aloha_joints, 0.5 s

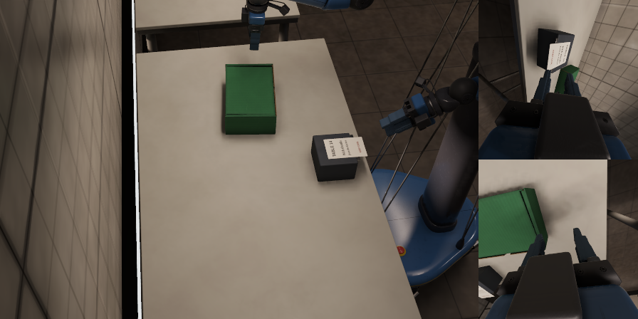R joints 4 27 81 0 -105 4, 597 -257 1039, 6 -1 -100, -14 -99 0, 59. L joints -8 -54 134 -9 -23 101, 293 198 1044, 84 -5 -54, 54 -3 84, 30. Torso joints 834. Base. Camera 890 1336 2299, -10 -65 -75, -99 15 0
[-0.136, -0.949, 2.341, -0.151, -0.403, 1.758, 0.32, 0.076, 0.479, 1.411, -0.004, -1.837, 0.064, 0.62, 0.834, 0.000, 0.000, 0.000]

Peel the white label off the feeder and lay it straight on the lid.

[-0.165, -0.957, 2.343, -0.217, -0.401, 1.834, 0.32, 0.078, 0.472, 1.427, -0.003, -1.845, 0.062, 0.62, 0.834, 0.003, 0.000, 0.000]
